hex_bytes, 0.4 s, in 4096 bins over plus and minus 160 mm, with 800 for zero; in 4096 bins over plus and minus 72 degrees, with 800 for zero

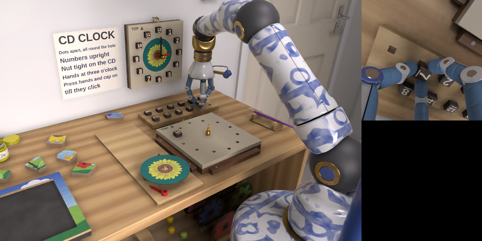R 79 445 1012, -1 100 0, -82 0 -58, 18, tips 0 -15 146, 16 9 146, -16 8 146. Base. Camera 489, 1 46 89, 100 -3 0

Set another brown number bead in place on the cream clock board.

A749766157FC805A01F94800800800800800800800800800800800800
